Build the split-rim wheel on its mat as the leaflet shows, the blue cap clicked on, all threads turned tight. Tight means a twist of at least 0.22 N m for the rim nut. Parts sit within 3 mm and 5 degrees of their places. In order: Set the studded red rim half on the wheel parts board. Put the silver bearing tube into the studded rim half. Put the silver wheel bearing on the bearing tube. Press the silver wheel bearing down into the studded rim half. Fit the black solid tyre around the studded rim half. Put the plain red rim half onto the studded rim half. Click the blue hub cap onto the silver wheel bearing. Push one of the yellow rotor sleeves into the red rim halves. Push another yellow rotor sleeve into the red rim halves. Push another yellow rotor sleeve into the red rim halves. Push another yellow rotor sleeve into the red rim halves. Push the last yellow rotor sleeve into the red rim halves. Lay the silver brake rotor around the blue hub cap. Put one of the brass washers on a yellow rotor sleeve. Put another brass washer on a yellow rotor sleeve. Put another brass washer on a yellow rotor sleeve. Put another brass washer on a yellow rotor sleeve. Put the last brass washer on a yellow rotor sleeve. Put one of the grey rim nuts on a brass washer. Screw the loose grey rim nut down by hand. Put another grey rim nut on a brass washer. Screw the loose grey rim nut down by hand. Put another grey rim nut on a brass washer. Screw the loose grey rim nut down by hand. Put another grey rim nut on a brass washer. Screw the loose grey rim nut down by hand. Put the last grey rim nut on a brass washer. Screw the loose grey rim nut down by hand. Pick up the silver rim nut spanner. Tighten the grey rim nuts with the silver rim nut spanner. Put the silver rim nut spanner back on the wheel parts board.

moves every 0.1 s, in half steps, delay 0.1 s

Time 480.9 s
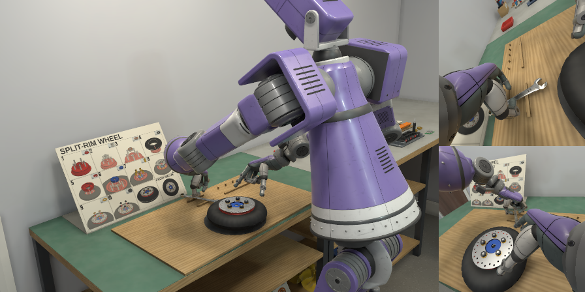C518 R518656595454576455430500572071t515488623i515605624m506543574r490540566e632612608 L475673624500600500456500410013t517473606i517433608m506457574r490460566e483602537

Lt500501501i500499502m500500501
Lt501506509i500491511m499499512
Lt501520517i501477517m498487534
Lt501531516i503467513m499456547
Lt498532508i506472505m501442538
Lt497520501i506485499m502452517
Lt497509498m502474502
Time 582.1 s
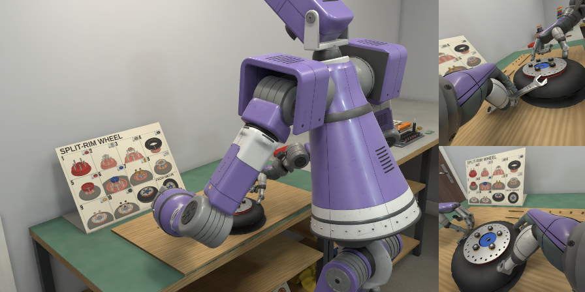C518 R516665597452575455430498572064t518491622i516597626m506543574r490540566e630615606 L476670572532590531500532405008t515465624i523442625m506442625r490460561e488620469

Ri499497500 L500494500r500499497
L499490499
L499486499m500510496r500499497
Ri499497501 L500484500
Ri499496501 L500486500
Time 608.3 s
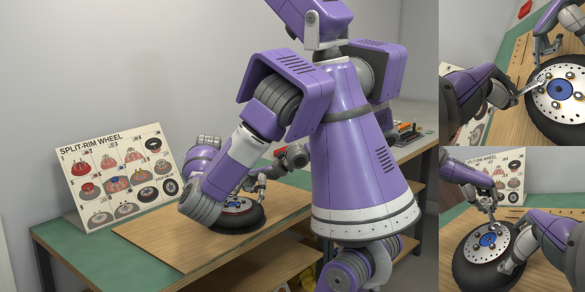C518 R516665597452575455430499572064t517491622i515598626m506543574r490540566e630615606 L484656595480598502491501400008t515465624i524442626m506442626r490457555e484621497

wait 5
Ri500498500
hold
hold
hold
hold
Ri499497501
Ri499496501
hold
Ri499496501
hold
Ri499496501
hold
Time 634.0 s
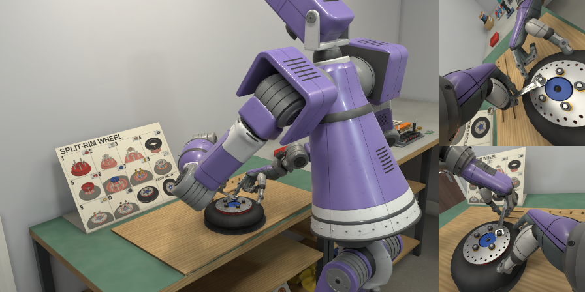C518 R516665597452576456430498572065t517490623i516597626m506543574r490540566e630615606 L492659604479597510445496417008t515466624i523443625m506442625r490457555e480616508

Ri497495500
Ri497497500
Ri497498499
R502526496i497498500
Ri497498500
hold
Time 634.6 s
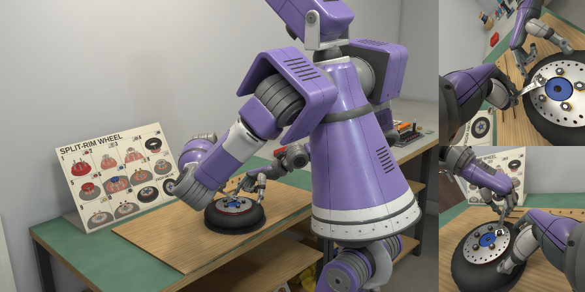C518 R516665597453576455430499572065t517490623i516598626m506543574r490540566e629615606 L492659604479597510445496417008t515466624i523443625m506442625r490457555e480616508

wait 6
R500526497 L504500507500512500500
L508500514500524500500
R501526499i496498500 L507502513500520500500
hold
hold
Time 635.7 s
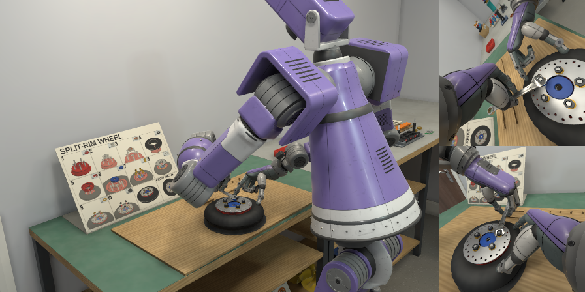C518 R516665597452576455430499572065t517490623i515598626m506543574r490540566e629615606 L493659606480597512435496424008t515466624i523443625m506443625r490457555e479615511

hold
hold
Rt493503500
hold
hold
hold
Ri497499500
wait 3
Rt492503500i497500499
hold
Ri497501499
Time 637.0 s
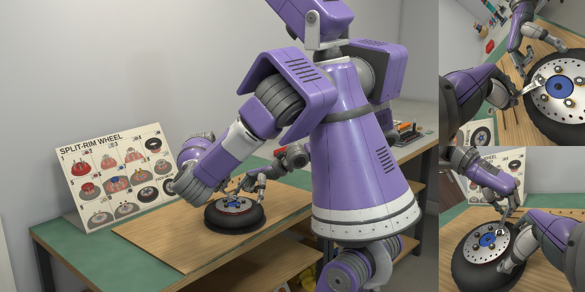C518 R516665597452576455430498572065t518490623i515598625m506543574r490540566e629615606 L493659606480597512435496424008t515466624i523443625m506443625r490457555e479614511

hold
Ri497500500
Ri497499500
Rt492502500
hold
Ri497498500
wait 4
Ri496498500
hold
Ri496497500
hold
Ri497497500 Lt501478492m500507497
R501526499
hold
Ri497496501
hold
hold
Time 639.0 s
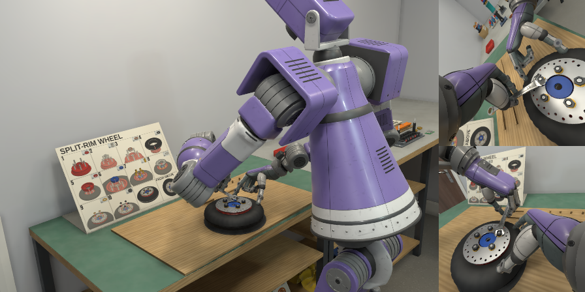C518 R516665597452576456430498572065t518490623i515597626m506543574r490540566e629615606 L493659606480597512435496424008t515466624i523443625m506443625r490457555e479614511

hold
Ri497497500
hold
Ri497498500
hold
Ri497499500
hold
Ri497499499
Ri497500499
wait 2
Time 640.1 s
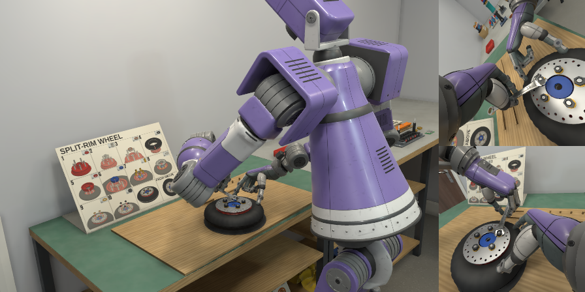C518 R516665597452576455430499572065t517490623i515598625m506543574r490540566e629615606 L493659606480597512435496424008t515466624i523443625m506443625r490457555e479615511

hold
Ri497498500
hold
Ri497497501
hold
Ri497496501
Ri497497500
hold
Ri497498500
Ri497499500
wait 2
Ri497500499
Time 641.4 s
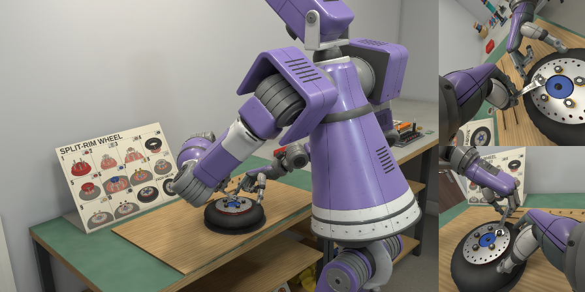C518 R516665597452576455430498572065t517490623i515597626m506543574r490540566e629615606 L493659606480597512435496424008t515466624i523443625m506443625r490457555e479615511

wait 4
Ri497499500
Ri497498500
hold
Ri497497500
hold
Ri497496501
hold
Ri497495501
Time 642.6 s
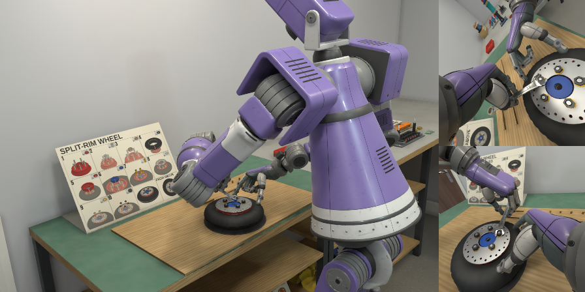C518 R516665597452576455430498572065t518490623i515598626m506543574r490540566e629615606 L493659606480597512435496424008t515466624i523443625m506443625r490457555e479614511

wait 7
Ri497496500
hold
Rt493503500
hold
hold
Ri497495501
hold
Ri497494501
L501500504500504500500
L504500507500512500500
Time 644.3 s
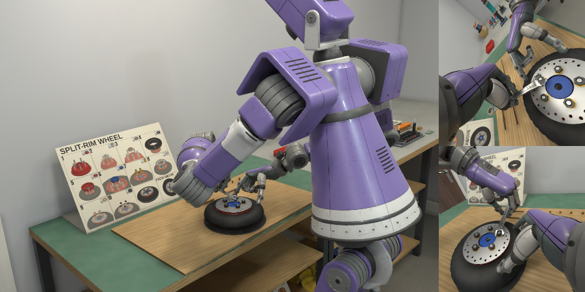C518 R516665597452576456430498572065t518490623i515597626m506543574r490540566e629615606 L493659606480597513434496425008t515466624i523443625m506443625r490457555e479614511

L505500509500514500500
Ri497495501
hold
hold
Ri497496500
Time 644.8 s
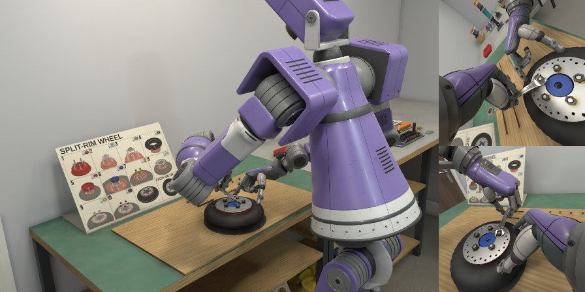C518 R516665597452576456430498572065t518490623i515597626m506543574r490540566e629615606 L494659607481597514430496429008t515466624i523443625m506443625r490457555e479614512

Ri497497500
Ri497498500
Ri497498500
Ri497499500
hold
Ri497499499
Ri497500499
Ri497501499
Ri497500500
hold
Ri497499500
hold
hold
hold
hold
hold
hold
hold
hold
Lt502478492
hold
hold
Rt492503500
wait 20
Ri497498500
hold
hold
hold
hold
hold
hold
hold
hold
hold
hold
hold
hold
hold
Ri497497500
hold
Lt501477491
hold
hold
Ri497496501
hold
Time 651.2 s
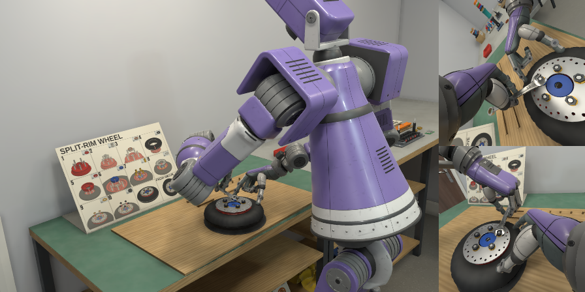C518 R516665597452576455430498572065t518490623i515598626m506543574r490540566e629615606 L494659607481597514430496429008t515466624i523443625m506443625r490457555e479614512

Ri497495501
hold
Ri497496500
Ri497497500
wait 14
L501500504
L504500507500508500500
R501526499 L507500510500514500500
L505500509500510500500
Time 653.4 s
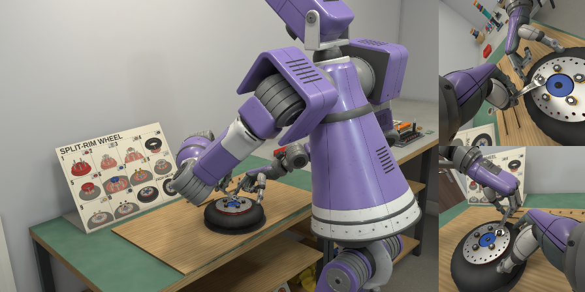C518 R516665597452576456430498572065t518490623i515598626m506543574r490540566e629615606 L494659607481597515427496431008t515466624i523443625m506443625r490457555e479613513

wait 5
Ri497496500
hold
hold
Rt491503500
Ri497495501
hold
R501526499i497495501
Ri497495501
hold
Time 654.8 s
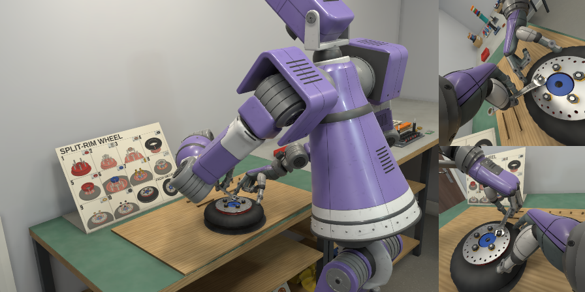C518 R516665597452576456431498572066t518489623i515597626m506543574r490540566e629616606 L495659608482597515425496434008t515466624i523443625m506443625r490457555e479613514

hold
hold
Ri497497500
hold
Ri497498500
Ri497498500
Ri497499500
hold
Ri497499499
Rt490504499i497500499
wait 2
Rt491504500
Ri497498500
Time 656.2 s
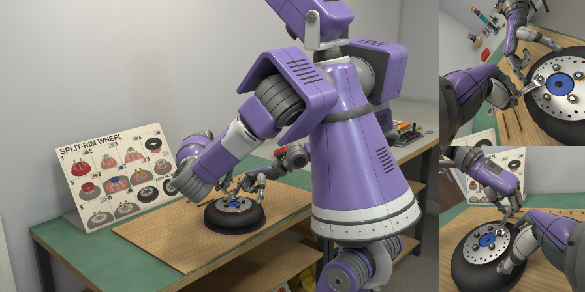C518 R516665597452576456431498572066t518489622i515598625m506543574r490540566e629615606 L495659608482597515425496434008t515466624i523443625m506443625r490457555e479613514

hold
Ri497497500
Ri497497501
Ri497496501
Ri497495501
hold
Ri497496500
Rt491504500 Lm500506498
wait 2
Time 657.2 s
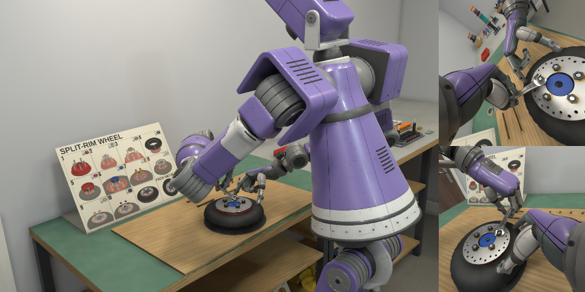C518 R516665597452576456431498572066t518489622i515597626m506543574r490540566e629616606 L495659608482597515425496434008t515466624i523443625m507443626r490457555e479613514

hold
hold
Ri497495501
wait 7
Ri498496500
Ri497496500
Ri497497500
hold
Ri497496501
hold
Rt490504500i497495501
Ri497496500
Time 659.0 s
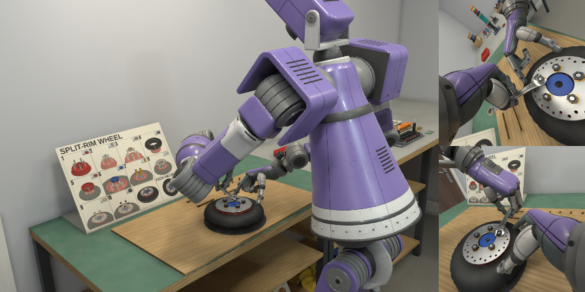C518 R516665597452576456431498572066t518489623i515597626m506543574r490540566e629616606 L495659608482597515425496434008t515466624i523443625m507443626r490457555e479613514

hold
Ri497497500
Ri497497500 Li499508497m499507497
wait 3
Rt491504500
hold
Ri497496501
hold
hold
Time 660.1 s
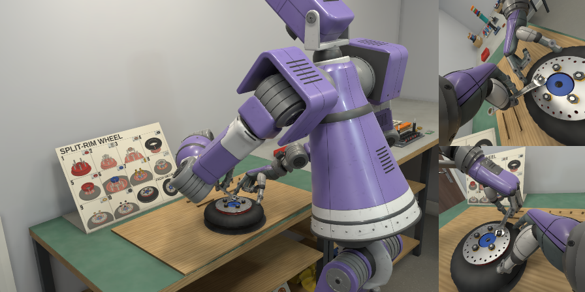C518 R516665597452576456431498572066t517489623i515597626m506543574r490540566e629616606 L495659608482597515425496434008t515466624i524443625m506443626r490457555e479613514

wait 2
Ri497498500
hold
Ri497499500
Ri497500499
Rt491503500
Ri497501499
hold
Rt492503500
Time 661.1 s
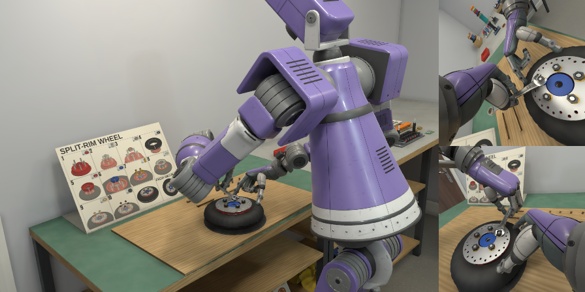C518 R516665597452576455430498572066t518490623i515598626m506543574r490540566e629615606 L495659608482597515425496434008t515466624i524443625m506443626r490457555e479613514

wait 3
Ri497500499
hold
Rt491503500i497499500
hold
Ri497498500
Ri497497500
hold
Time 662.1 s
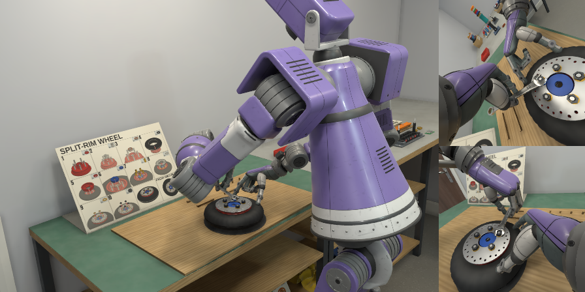C518 R516665597452576456431498572066t518489623i515598625m506543574r490540566e629615606 L495659608482597515425496434008t515466624i524443625m506443626r490457555e479613514

hold
Ri497496501
L503502506500506500500
Ri497495501 L509502510500516500500
Rt490504500 L512500510500520500500
L507500507
Ri497496500
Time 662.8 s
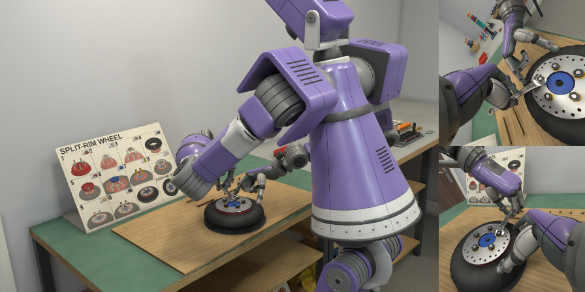C518 R515665597452576456431498572066t518489623i515597626m506543574r490540566e629616606 L496659609483597517419496441008t515466624i524443625m506443626r490457555e479612516

hold
Lt502477491
hold
hold
hold
hold
Ri498495501
Ri498494501
hold
hold
hold
Rt489504500i497494501
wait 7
Ri497496501
hold
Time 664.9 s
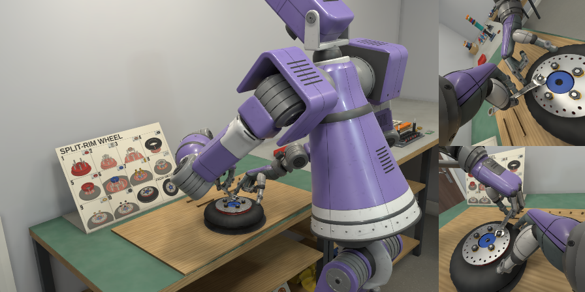C518 R515665598452576456431498572066t517489623i515597626m506543574r490540566e629616606 L496659609483597517419496442008t515466624i524443625m506443626r490457555e479612516

hold
Ri498498500
Ri497500499
Ri497502499
Ri497504498
Rt489505500i497505498
Ri498507497
Ri497508497
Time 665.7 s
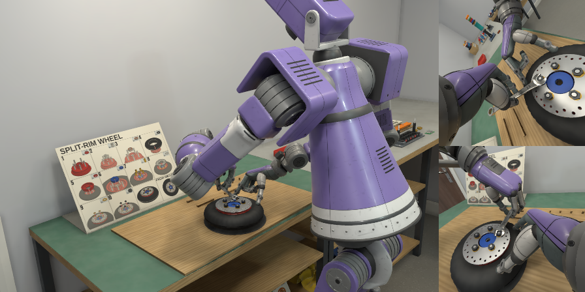C518 R516665597453576455431499572066t518490623i515598626m506543574r490540566e629615606 L496659609483597517419496442008t515466624i524443625m506443626r490457555e479612516

Ri497509496
Ri497510496
Ri497511495
Ri497511495
Rt488503499i497512495
Ri498511495
hold
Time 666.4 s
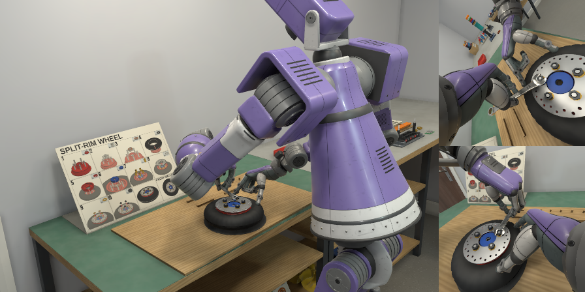C518 R516666597454576454430501572070t518490623i514607623m506543574r490540566e629615607 L496659609483597517419496442008t515466624i524443625m506443626r490457555e479612516

hold
Rt488504499
hold
Rt489503500i499505498
hold
Rt490504500i499504498
Rt489504500i499501499
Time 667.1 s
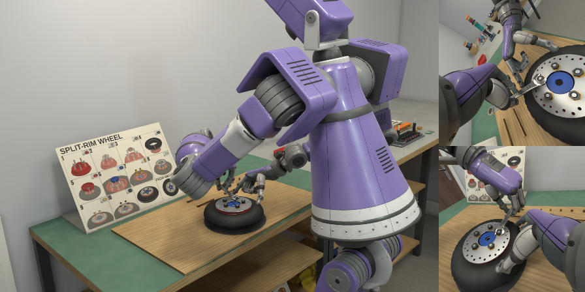C518 R516666597454576454430502572073t520489623i514611621m506543574r490540566e628615607 L496659609483597517419496442008t515466624i524443625m506443626r490457555e479612516

Ri499499500
Ri499498501
hold
Ri499497501
Ri500496501
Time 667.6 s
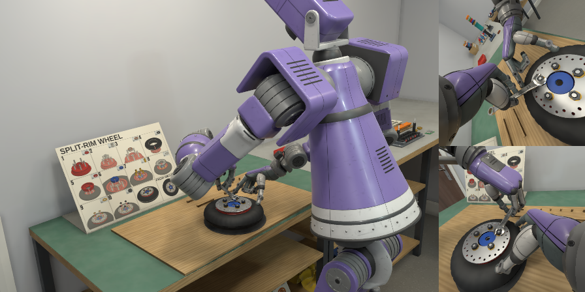C518 R516666597454576454430501572073t520488622i515610622m506543574r490540566e629615607 L496659609483597517419496442008t515466624i524443625m506443626r490457555e479612516

Ri500495502
Ri500494502
Rt488505500i500493503
Ri500493503
Ri500492503
Ri500491503
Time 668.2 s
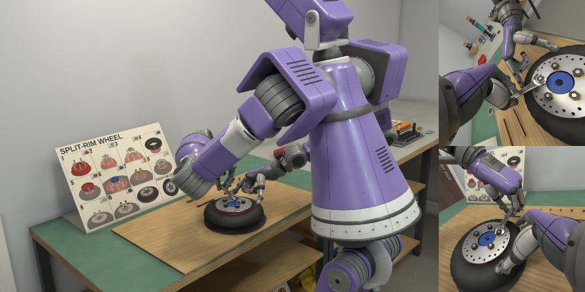C518 R516666597454576454431501572073t520488622i515609622m506543574r490540566e629615607 L496659609483597517419496442008t515466624i524443625m506443626r490457555e479612516

Li498509497m500508496
Ri499490503
Rt487506500
Ri499490503
Ri500489503
hold
Rt487506501i500488504
hold
Ri500487504
hold
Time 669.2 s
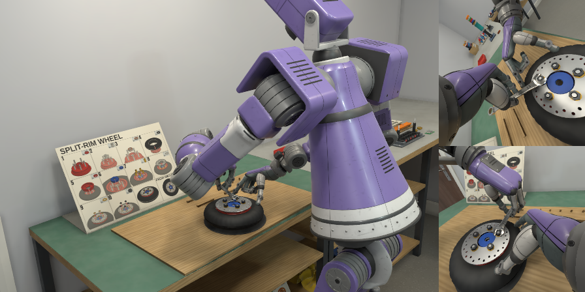C518 R515666598453576455431500572073t520486622i516606623m506543574r490540566e629615606 L496659609483597517419496442008t515466624i524443625m507443625r490457555e479612516

Ri499488503
Rt486507500
hold
Ri500487503
Rt487507500i500486503
Rt488506500i500484504
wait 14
Ri499485504
hold
hold
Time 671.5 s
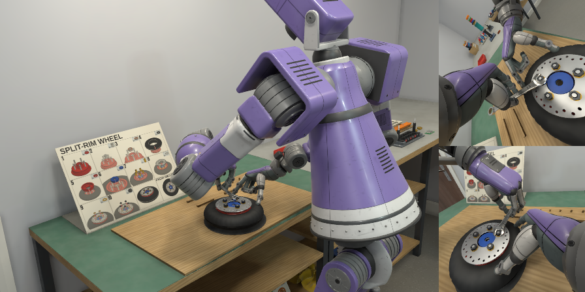C518 R515666598453576455431500572073t520487622i515606623m506543574r490540566e629615606 L496659609483597517419496442008t515466624i524443625m507443625r490457555e479612516

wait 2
L501500501500498500500
L499500501500496500500
R502518496 L497498500499494499500
L496498501500494500500
L491498505500496500500
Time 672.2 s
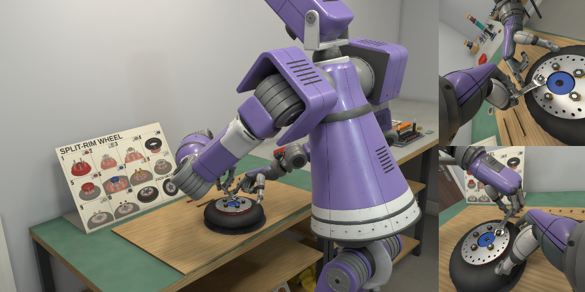C518 R515666598453576455431500572073t520486622i515606624m506543574r490540566e628616606 L496658609483597516420497440008t515466624i524443626m507442626r490457555e479612516

R504518496 L487496509500496500500
L482488513
L481484512
L483486502499488501500
L489494488499478501500
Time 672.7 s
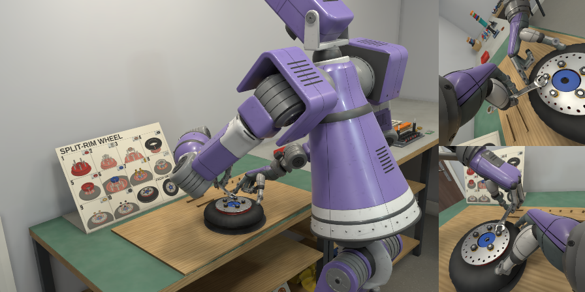C518 R515666598453576455431500572073t520486622i515606624m506543574r490540566e629616606 L492656611483597516422497437008t515465624i524443626m507441626r490457555e478611517

L489496480500470500500
L490500477500466500500
L490500477500464500500
L488500475500464500500t503479492i498510496m498510495
L490500474500462500500
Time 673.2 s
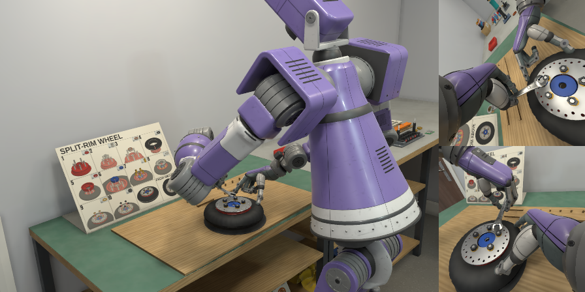C518 R515666598453576455431500572073t520486622i515606624m506543574r490540566e629616606 L490655605479597510444496418008t515465624i524443626m507441626r490457555e478614508

Rt487507501 L490500474500462500500
L490500477500464500500
L490500477500464500500
Ri499486503 L488502475500464500500
L488500475500464500500
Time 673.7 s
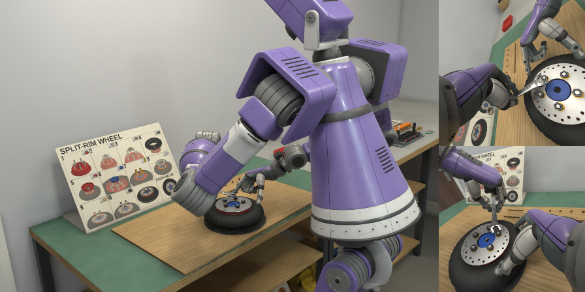C518 R515666598453576455431500572073t520486622i515605624m506543574r490540566e629616606 L487655598477597503474497403008t515465624i524442626m506442625r490457555e481619501

L490500474499464501500
L490500477499464501500
L491500478500466500500
L491502481500470500500
L495506486500478500500
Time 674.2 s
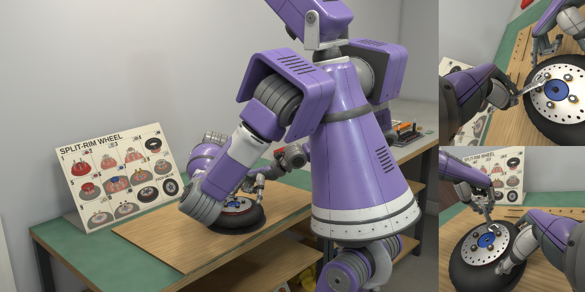C518 R515666598453576455431500572073t520486622i515605624m506543574r490540566e628616606 L484655592477597495506496400008t515465624i524442626m506442625r490457555e486622497

L499510493500488500500
L500508497
Rt488507500
hold
Rt489507500
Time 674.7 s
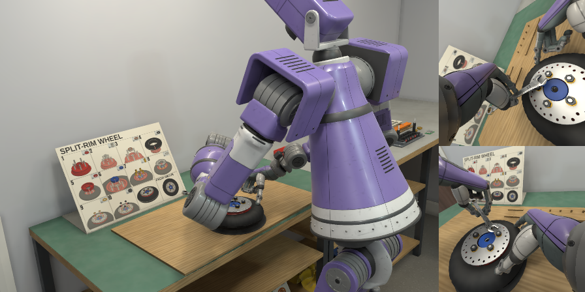C518 R515666598453576455431500572073t520486622i515605624m506543574r490540566e628616606 L484657590478597493514497401008t515465624i524442626m506442625r490457555e487623497

Rt492506500
Rt495506501
Rt497505501
Rt492506501 L501500501
Ri499486503
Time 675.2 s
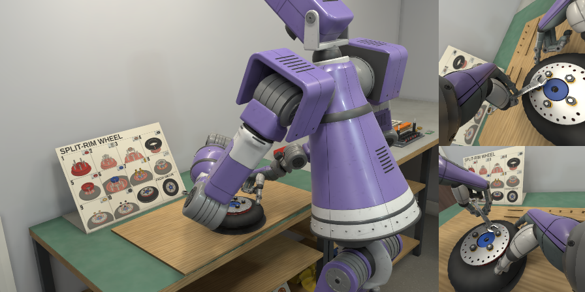C518 R515666598453576456431499572073t521486622i516605624m506543574r490540566e629616606 L484657590477597493514496401008t515465624i524442626m506442625r490457555e487623497

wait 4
Ri498487503
hold
hold
hold
Li497511496m500509496
hold
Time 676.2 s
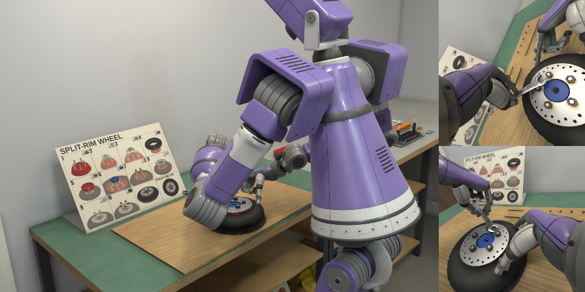C518 R515666598453576455431499572073t520486621i516604624m506543574r490540566e629616606 L484657590477597493514496401008t515465624i524442626m506442625r490457555e487623497

hold
hold
Lt501480493
hold
hold
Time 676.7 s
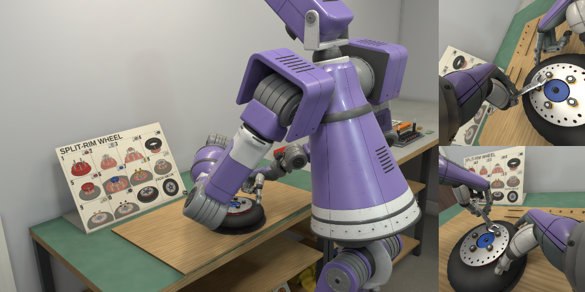C518 R515666598453576455431499572073t520486621i516604624m506543574r490540566e629616606 L484657590478597493514496401008t515465624i523442626m506442625r490457555e487623497

hold
hold
Ri497487502
hold
hold
hold
hold
hold
hold
Ri499488503
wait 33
Ri499487503
hold
hold
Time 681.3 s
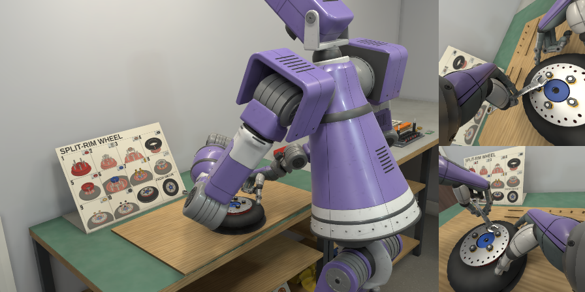C518 R515666598453576455431499572073t520485621i516603624m506543574r490540566e629616606 L484657590478597493514496401008t515465624i523443626m506442625r490457555e487623497

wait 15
Ri498488502
hold
hold
hold
hold
hold
hold
R503516497 L503502497501500499500
R501516499 L504504496503500497500
L504504496503500497500
Ri498488503 L506504497504500499500
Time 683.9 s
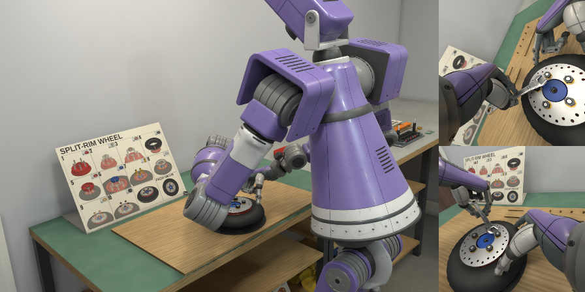C518 R515666598453576455431499572073t520485621i515603624m506543574r490540566e628616606 L485657589479598495514498401008t515465624i523443626m506442625r490457555e487624495

hold
L504502502
Rt497507502
Rt494508502 L503502503
Rt493508502 L503502503
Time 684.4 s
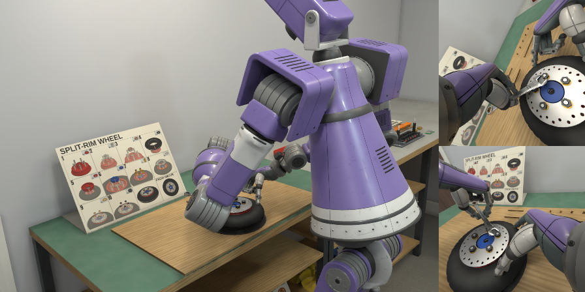C518 R515666598453576455431499572073t520485621i515603625m506543574r490540566e628616606 L486658590479598496514499401008t515465624i523443626m506442625r490457555e488624495

hold
L503500500
hold
L503500500
hold
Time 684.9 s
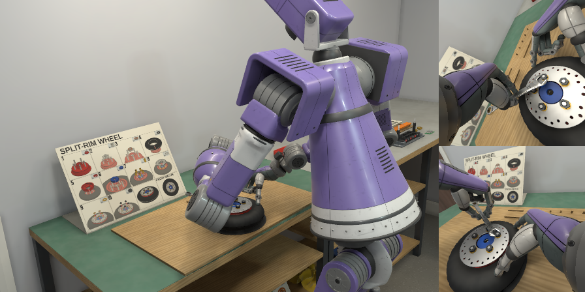C518 R515666598453576455431499572073t520485621i515603625m506543574r490540566e628616606 L487658590479598496514499401008t515465624i523442626m506442625r490457555e488625495

L501500501
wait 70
Ri497488502
hold
hold
hold
R506518497
hold
Ri498488503
hold
hold
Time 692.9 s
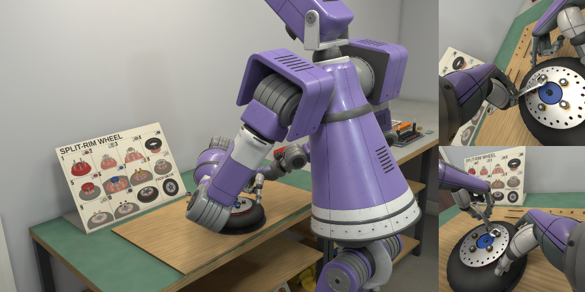C518 R515666598453576455430499572073t520485621i515603625m506543574r490540566e628616606 L487658590479598496514499401008t515465624i523442626m506442625r490457555e489625495

R503518497 L503502503
R501518499i498489502 L507504505
Ri498490502 L507504505
Ri499491502 L507504505
L506502503
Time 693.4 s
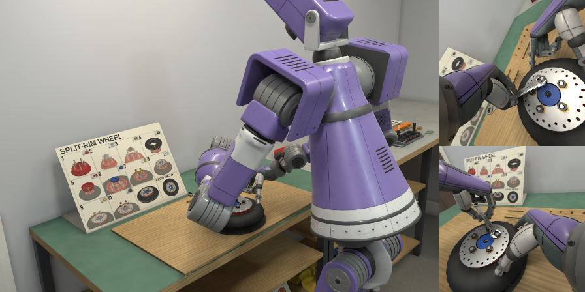C518 R515666598453576455430499572074t520484621i515602625m506543574r490540566e628616606 L488659591479598496514499401008t514465624i523443626m506442625r490457555e489625496

L504502504499506499500
Ri498491502 L504500510499516499500
L501500516500522500500
L501500518501524499500
L502500517501522499500t503479492m500506497
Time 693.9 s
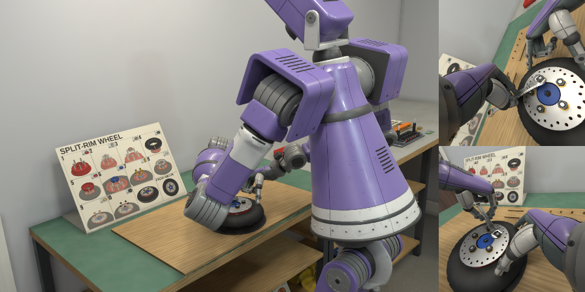C518 R515666598453576456431499572073t520485621i515603625m506543574r490540566e628616606 L488659592479598498501498400008t514468625i523444625m506444625r490457555e487623497

Ri499491502 L502498514
Lt503477492i499509496m500504498
L504500507501502499500
hold
Ri500490502
hold
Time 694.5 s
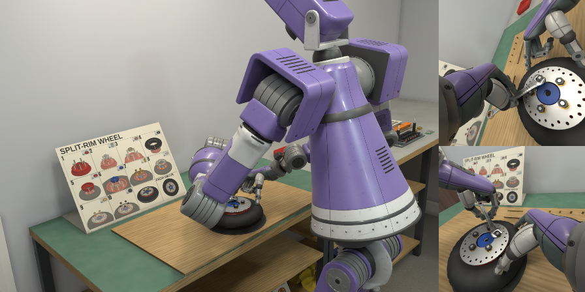C518 R515666598452576456431499573072t521486622i515603624m506543574r490540566e628616606 L488659594479598500496499400008t514468625i523445625m506445624r490457555e486622497

hold
Ri501489502
Ri501488503
hold
hold
hold
Li499508497m499503499
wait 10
Ri499488502
hold
hold
Ri500489503
hold
Lt504476491m500502499
